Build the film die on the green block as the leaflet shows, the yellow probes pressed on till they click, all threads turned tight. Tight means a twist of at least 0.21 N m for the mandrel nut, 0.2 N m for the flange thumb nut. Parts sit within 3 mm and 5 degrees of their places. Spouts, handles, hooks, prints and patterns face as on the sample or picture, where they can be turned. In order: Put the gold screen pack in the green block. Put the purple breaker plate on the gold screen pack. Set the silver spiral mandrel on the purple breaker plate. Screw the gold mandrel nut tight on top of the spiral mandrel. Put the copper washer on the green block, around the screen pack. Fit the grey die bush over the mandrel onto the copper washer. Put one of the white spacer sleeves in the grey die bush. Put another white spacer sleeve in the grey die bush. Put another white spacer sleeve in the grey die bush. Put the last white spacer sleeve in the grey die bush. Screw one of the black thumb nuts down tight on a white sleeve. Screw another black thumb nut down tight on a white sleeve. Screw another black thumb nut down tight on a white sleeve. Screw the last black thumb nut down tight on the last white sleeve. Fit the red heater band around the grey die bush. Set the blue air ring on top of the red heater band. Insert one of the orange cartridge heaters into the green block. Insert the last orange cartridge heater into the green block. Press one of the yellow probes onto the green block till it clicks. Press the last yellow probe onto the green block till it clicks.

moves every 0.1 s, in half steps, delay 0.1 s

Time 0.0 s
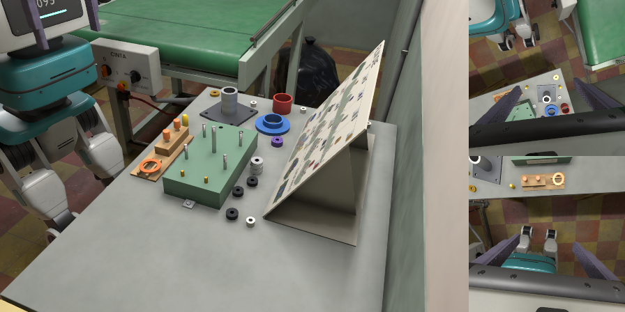C538 R410577456500600500445500417128e363522398 L465560520500600500555500583128e438512588

hold
B504500500
B515500500
B529500500
B542500500
B552500501
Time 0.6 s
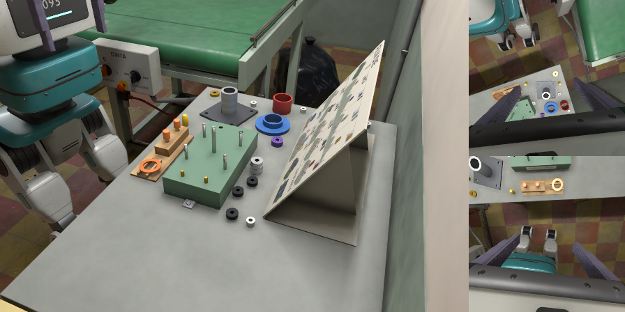C538 R419576450500600500445500417128e372522392 L474560514500600500555500583128e447512582

B558500501
B560500500
B559500500
B554500500
B544500501
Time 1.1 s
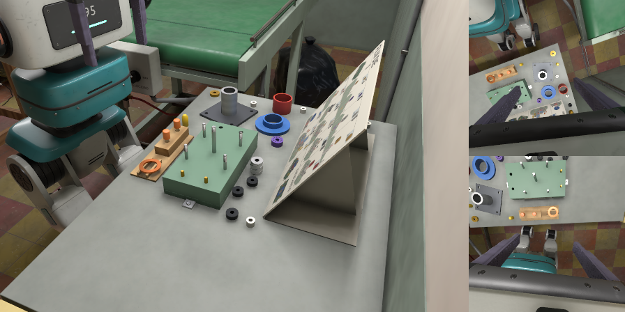C538 R446577432500600500445500417128e399522375 L501561497500600500555500584128e473512564

B532500500
B519500500
hold
hold
hold
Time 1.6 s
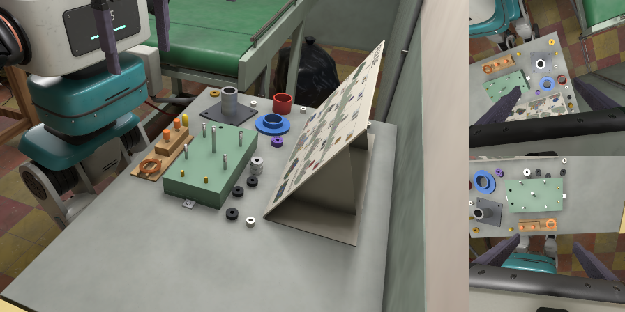C538 R453577427500600500445500417128e406522370 L508560492500600500555500584128e481512559

hold
hold
hold
hold
hold
L502500501
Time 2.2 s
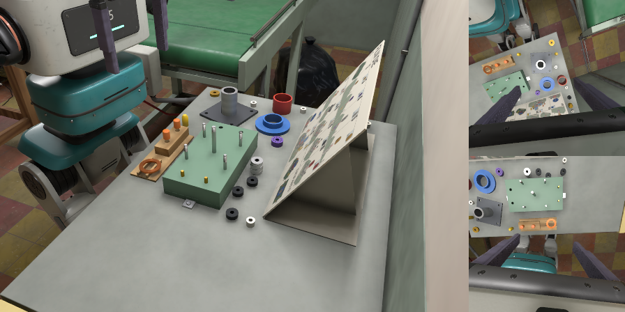C538 R453577427500600500445500417128e406522370 L508560492500600500555500584128e481512559

L501500506500498500500
L503500511498496499500
L506498518498496499500e490504515
L509498524498494499500e486504519
L510498530497490498500e484506525
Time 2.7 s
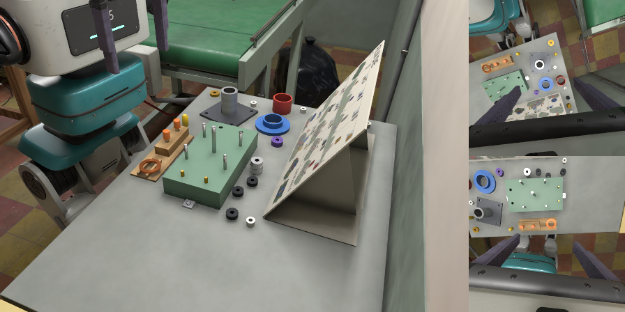C538 R453577427500600500445500417128e406522370 L509560495500600499553501585128e479513562

L510500537497490498500e483510532
L511502542497488498500e481514535
L511504547496488500500e480520537
L510506549494488499500e479524541
L508508552493486500500e478528543
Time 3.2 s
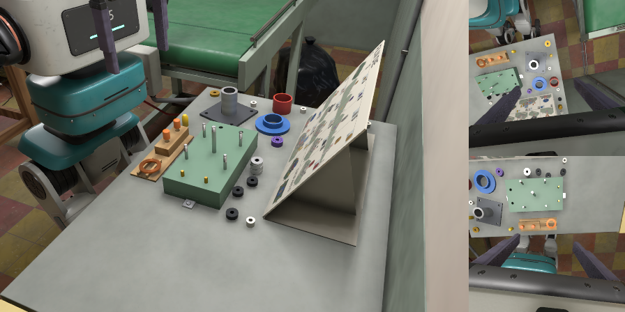C538 R453577427500600500445500417128e406522370 L512561506502600495543504590128e474518572

L505514553492486502500e480532544
L504520550492488502500e480536544
L504524547491490504500e482540543
L500528545490492505500e486548541
L497534538490492505500e487552539
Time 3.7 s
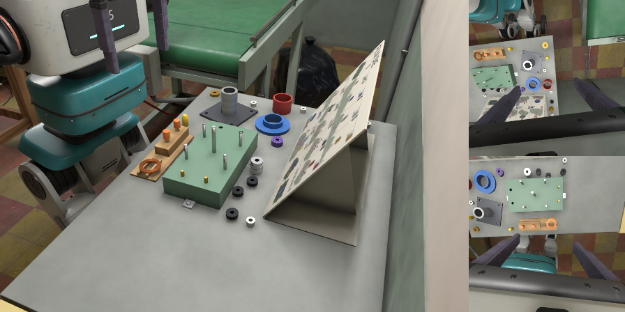C538 R453576427500600500445500417128e406522370 L513566519501599485533514594128e469529585

L495540530490494505500e492556535
L493542522489498507500e498558529
L494544513490502508500e503560525
L492546505490506508500e509560520
L490546494490508508500e515558514
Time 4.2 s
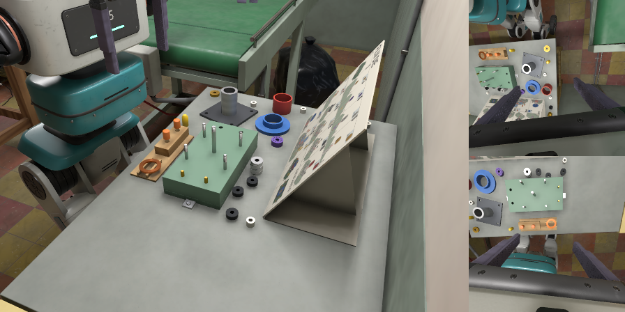C538 R453577427500600500445500417128e406522370 L511577525495596474530526592128e469546593

L489544484491510506500e524560508
L489544476494514506500e529558502
L487540471495516504500e534552495
L485536467495518504500e537548490
L484532464497520501500e540542485
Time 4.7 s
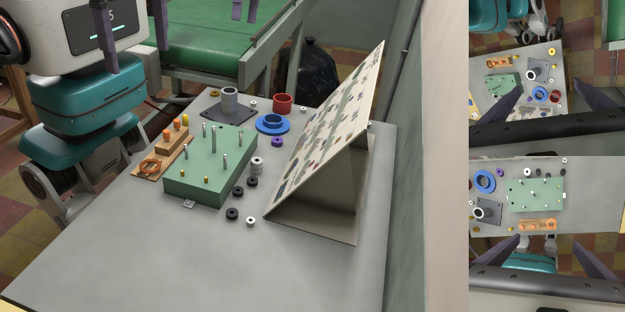C538 R453577427500600500445500417128e406522370 L508589519487594468539535585128e476561593

L487526461500522500500e542530481
L485522460501524498500e545522476
L484520462503524495500
L485518467506522494500
L487514468507522493500e540504470
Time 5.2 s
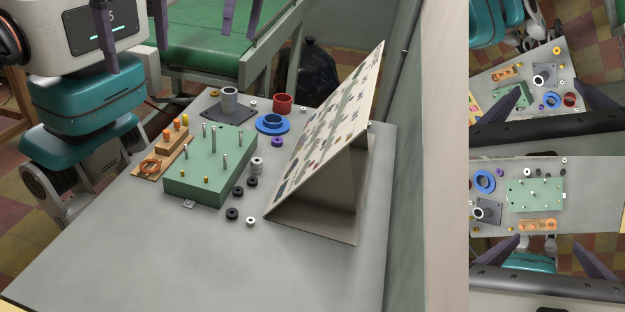C538 R453577427500600500445500417128e406522370 L504595509482595473557532575128e488567586

Re500496500 L487510471508520491500e534492472
L489508476508520491500e528488475
L491506480510520487500e528482470
L493504484512518489500e526480474
L496504488511514490500e521480478
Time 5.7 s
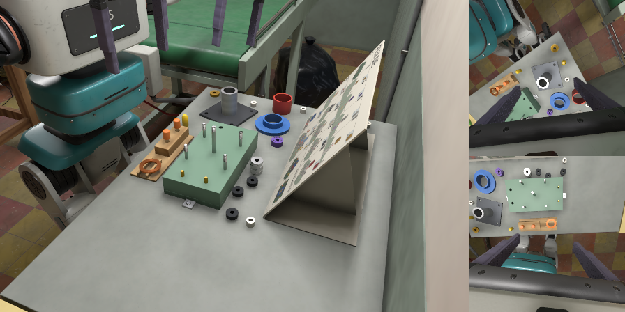C538 R453577427500600500445500417128e406522370 L501598503487598484573520565128e496564579

L496504491509512489500e515476479
L499502494509512489500e512478484
L499500497509510489500
L500500500510508492500e507478488
L500500500507506493500
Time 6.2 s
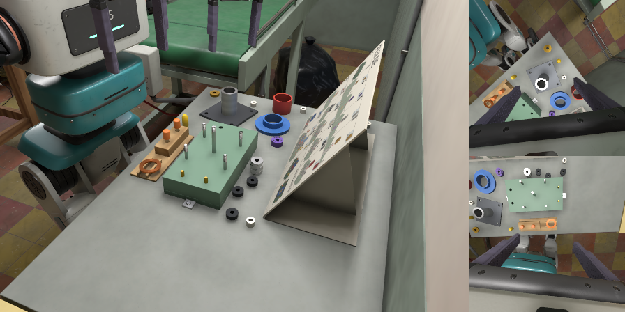C538 R453577427500600500445500417128e406522370 L501599501495600495581507558128e500558574

L500500500506506494500
L502500501505504496500e503486492
L503500499502502497500
L500500500502502497500
hold
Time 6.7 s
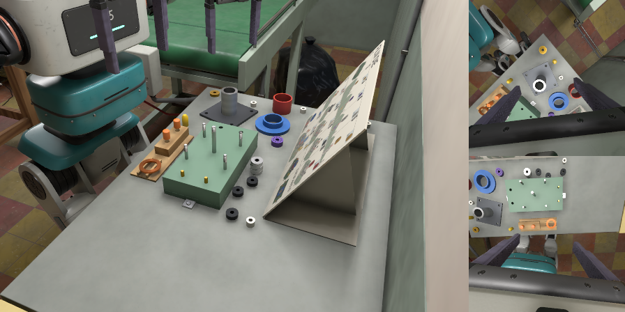C538 R453577427500600500445500417128e406522370 L501599501500600500583500555128e501555572

L500500500500500500500
hold
hold
L498508503507500504460
L493518507515500510460
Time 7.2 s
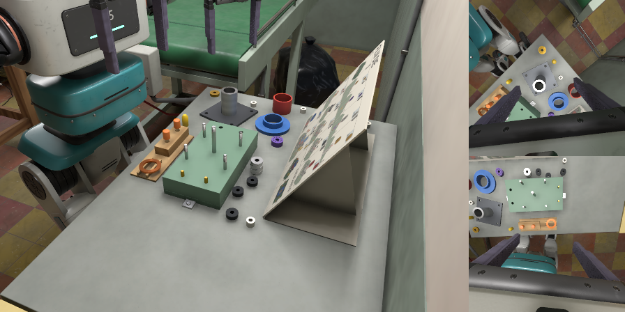C538 R453577427500600500445500417128e406522370 L501599501500600500583500555128e501555572

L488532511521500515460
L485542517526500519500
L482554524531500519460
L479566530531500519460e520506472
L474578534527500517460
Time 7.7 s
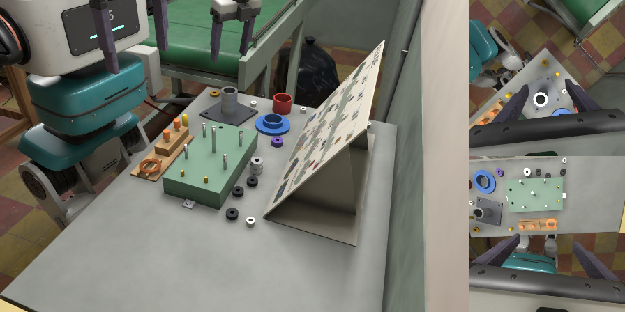C538 R453577427500600500445500417128e406522370 L496612507482595527583500555088e507555564

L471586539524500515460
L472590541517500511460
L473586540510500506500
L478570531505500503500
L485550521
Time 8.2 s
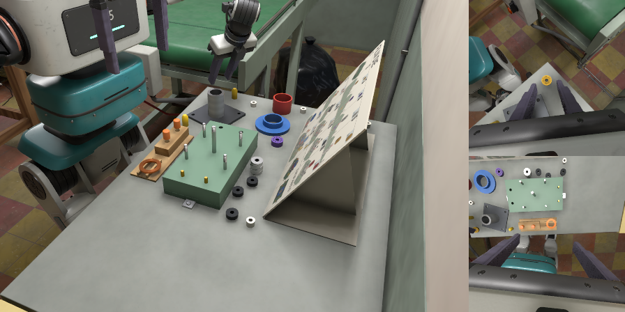C538 R453577427500600500445500417128e406522370 L489635517474588540583500555045e508564564

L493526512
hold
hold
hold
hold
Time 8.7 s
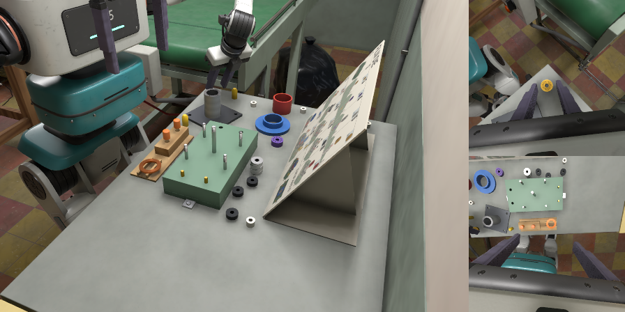C538 R453577427500600500445500417128e406522370 L488638518474588540584500555045e507565565

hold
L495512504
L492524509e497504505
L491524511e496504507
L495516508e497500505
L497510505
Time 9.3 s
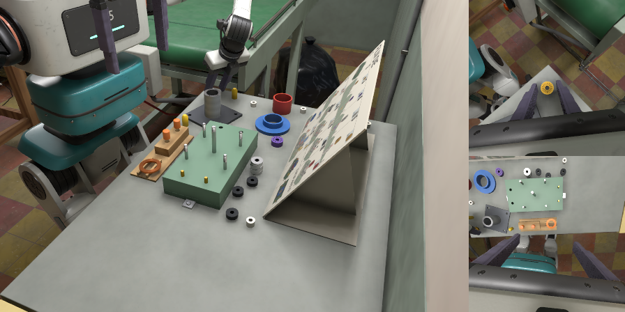C538 R453577427500600500445500417128e406522370 L487642520474588540583500555045e507566567

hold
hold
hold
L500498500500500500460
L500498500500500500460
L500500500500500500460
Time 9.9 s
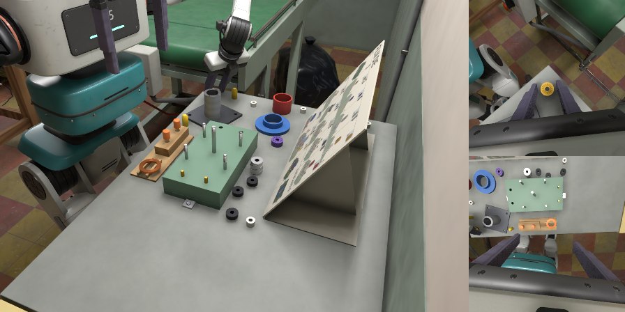C538 R453577427500600500445500417128e406522370 L486643521474588540583500555041e507566567

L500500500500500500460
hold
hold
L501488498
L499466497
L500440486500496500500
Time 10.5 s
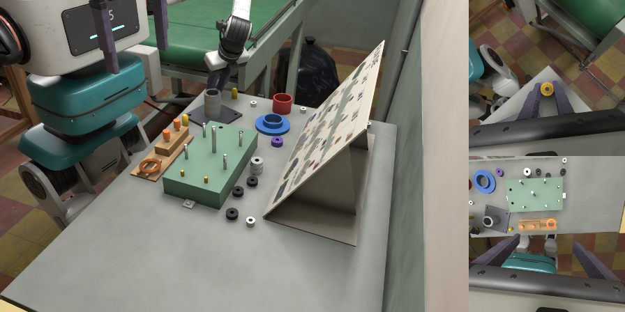C538 R453577427500600500445500417128e406522370 L486641520474588540583500555029e506565567

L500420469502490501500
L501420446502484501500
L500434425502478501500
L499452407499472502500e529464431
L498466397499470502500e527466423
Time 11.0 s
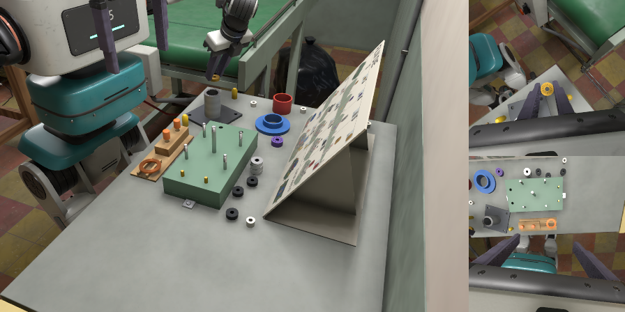C538 R453577427500600500445500417128e406522370 L487622507469588536575499566029e512557555

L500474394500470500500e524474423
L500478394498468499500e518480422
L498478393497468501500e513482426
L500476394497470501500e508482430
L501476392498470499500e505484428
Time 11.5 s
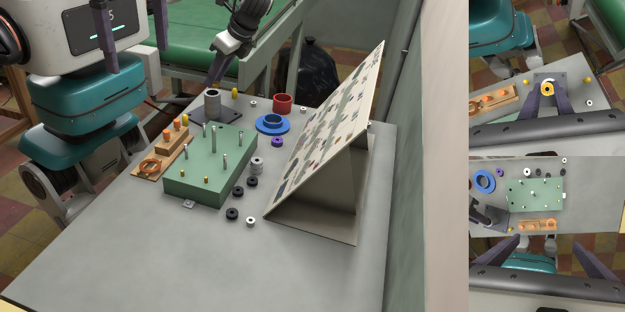C538 R453577427500600500445500417128e406522370 L486614475458587525551500586029e517550534

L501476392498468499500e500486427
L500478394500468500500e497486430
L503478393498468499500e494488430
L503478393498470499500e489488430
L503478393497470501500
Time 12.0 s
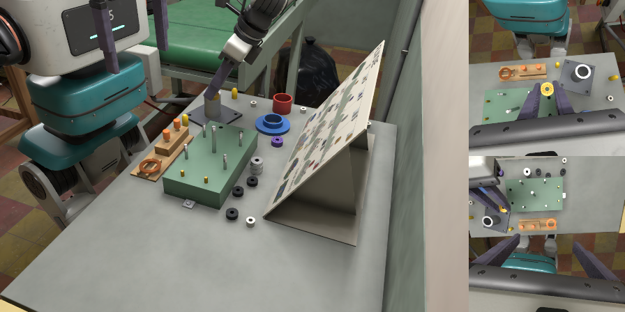C538 R453576427500600500445500417128e406522370 L487608449454588513526499596029e516547513

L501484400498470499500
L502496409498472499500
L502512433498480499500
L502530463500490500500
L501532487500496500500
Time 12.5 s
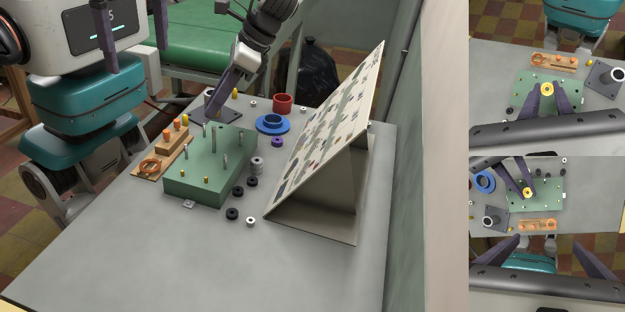C538 R453577427500600500445500417128e406522370 L487608426452588502504500600029e513548499

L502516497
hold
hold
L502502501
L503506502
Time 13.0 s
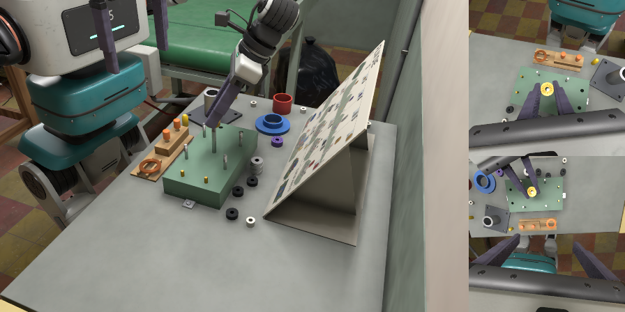C538 R453577427500600500445500417128e406522370 L488611425452588502503500600029e513549499

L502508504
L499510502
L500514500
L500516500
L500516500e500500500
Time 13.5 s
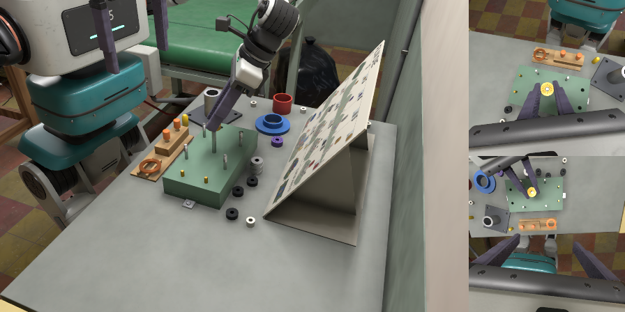C538 R453577427500600500445500417128e406522370 L488614425452588502503500600029e513551499

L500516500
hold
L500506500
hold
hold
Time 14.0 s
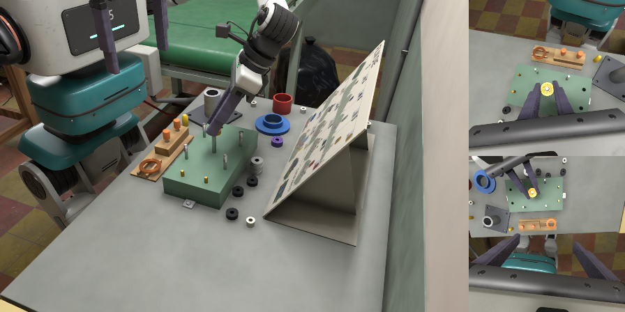C538 R453577427500600500445500417128e406522370 L488616425452588502503500600029e513551499

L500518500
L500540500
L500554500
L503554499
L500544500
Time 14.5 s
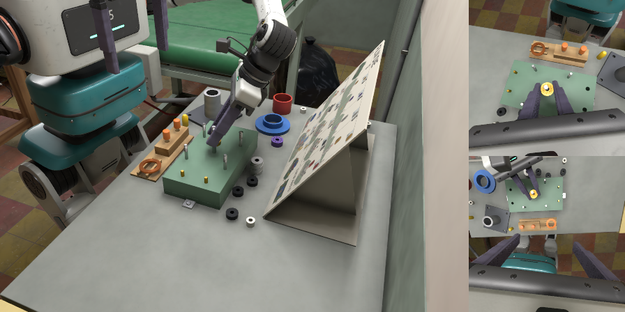C538 R453577427500600500445500417128e406522370 L488627425452588502503500600029e514556498

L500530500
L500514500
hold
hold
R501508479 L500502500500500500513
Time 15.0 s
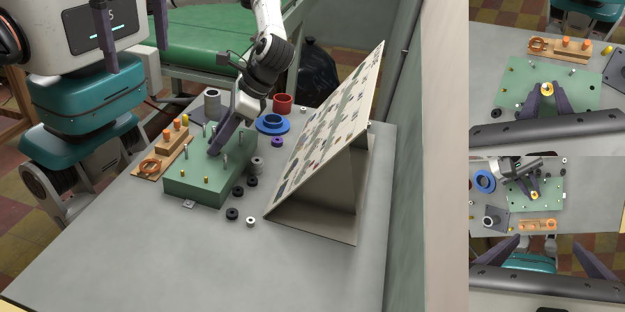C538 R453577427500600500445500417128e406522370 L488630425452588502503500600029e515558498

R502518459 L500496500
R503528434 L502476501
R506534419 L503450502498500499500
R504538411 L512422507498506496500e493452507
R505538409 L524410515500514493500
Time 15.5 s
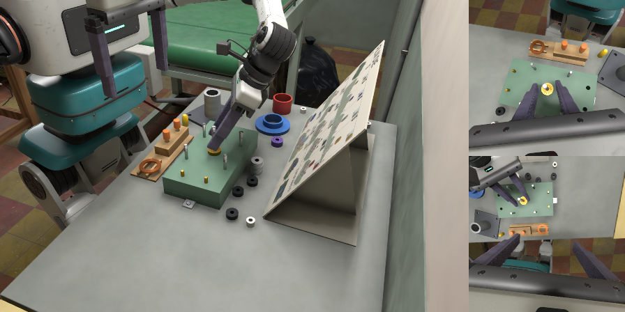C538 R454584409500600501445500417128e399531360 L489621426453588501504501600042e514553499

R505538409e459536467 L540428527500522486500
R505538409 L553458536499528483500
R505538409 L560486540497530482500
R507538410 L561506538496530481500
R506538412 L563520539494532480500
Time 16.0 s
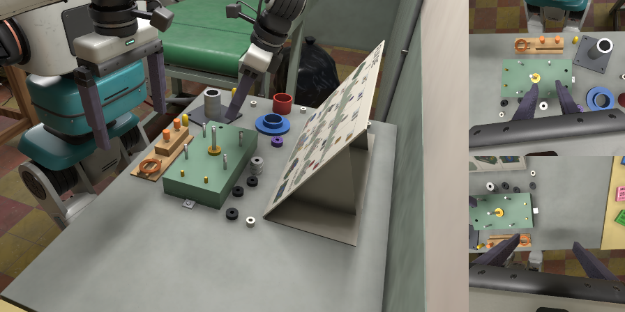C538 R456595384500600501445501417128e389542352 L503611435469595509529501596042e513546504

R504534418 L564530537494532480500
R502528436 L562534536491532480500
R503518457 L562536536491532480500e509502543
R503508480 L562538536490532482500
R501502494 L562542534489530484500
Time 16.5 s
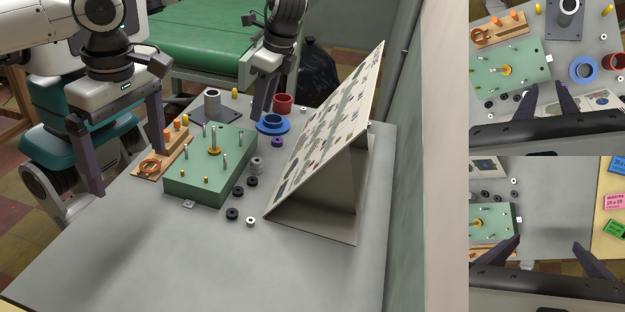C538 R457601369500600500445500417128e386548349 L520620445489599507557500582042e516547514

L556560530488528485500
R500500500 L549574528490526486500
L532572517494516491500
L513556506496506495500
L503532502
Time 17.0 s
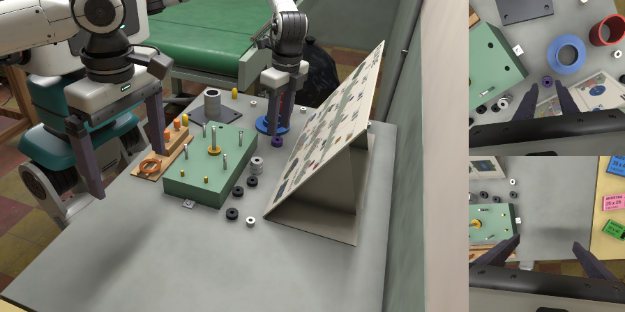C538 R457601369500600500445500417128e385548349 L531637451500600500571500570042e518555524

hold
L500500500500500500500
hold
L498502499
L498514499
L498528499e500502496
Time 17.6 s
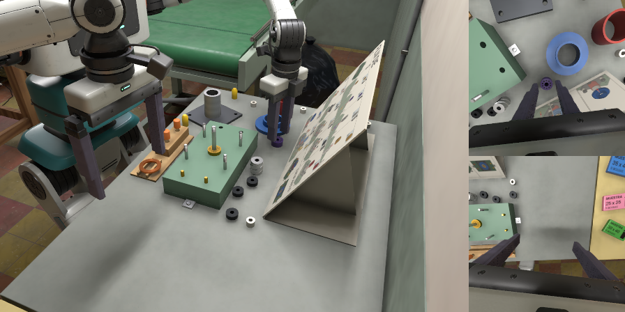C538 R457601369500600500445500417128e385548349 L531639451500600500571500570042e519557524

L498530499e501506494
L499522497
hold
hold
L500500500
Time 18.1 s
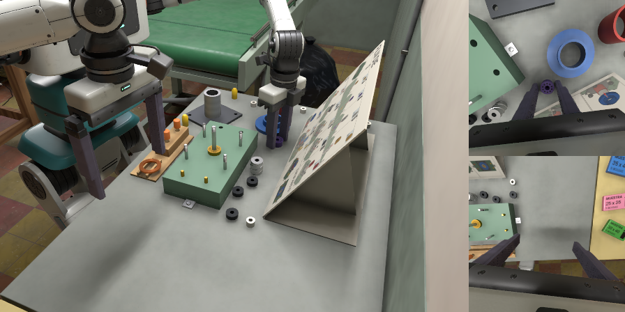C538 R457601369500600500445500417128e385548349 L530644450500600500571500570042e519558522

hold
L500500500500500500460
L500500500500500500460
L500500500500500500460
hold
L500500500500500500468
hold
L500496500
L498480499
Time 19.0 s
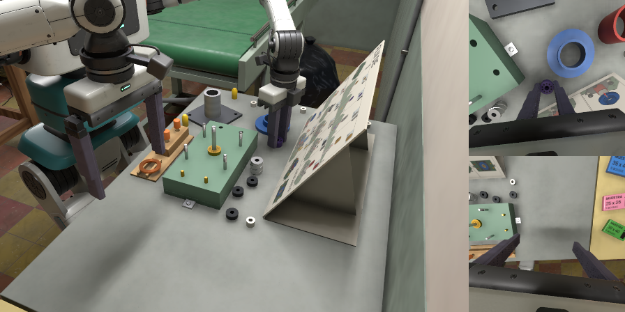C538 R457601369500600500445500417128e385548349 L530644450500600500571500570031e519558523

L495458497
L481438488
L464428478
L447432467
L435442460
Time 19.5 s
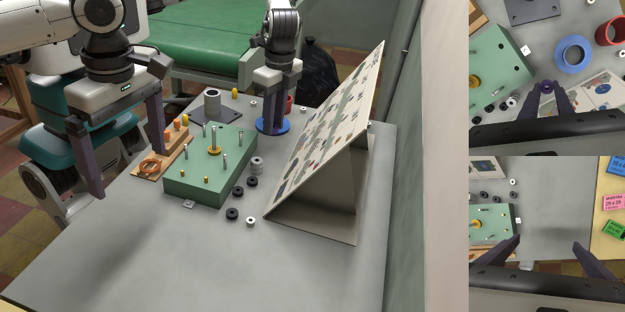C538 R457601369500600500445500417128e385548349 L523628446500600500571500570031e518551521

L430448457e486464458
L429448456e484464454
L429450456e483468456
L429450456e480470452
L430450457e477470453
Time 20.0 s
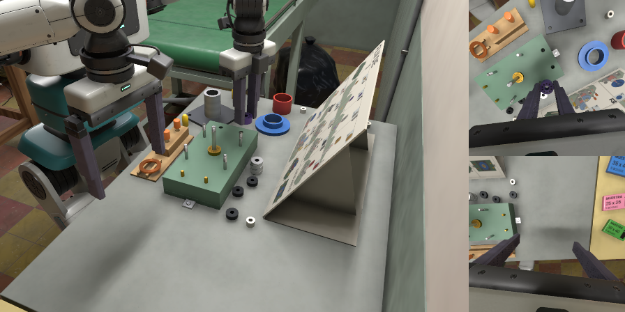C538 R457601369500600500445500417128e385548349 L504614434500600500571500570031e513542508

L432454458e475472454
L441470463e477480457
L452488470
L471512482
L487528490
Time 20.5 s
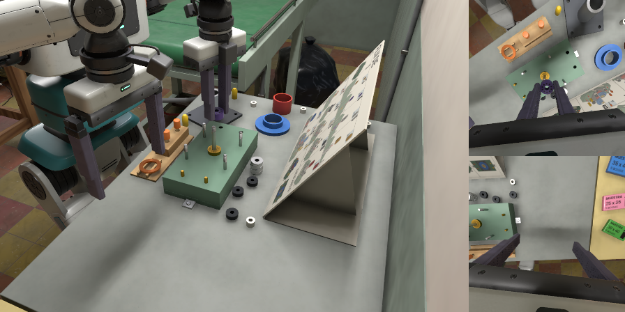C538 R457601369500600500445500417128e386548349 L490609425500600500571500570031e508537498

L497522498
hold
L500500500
hold
hold
L500504500
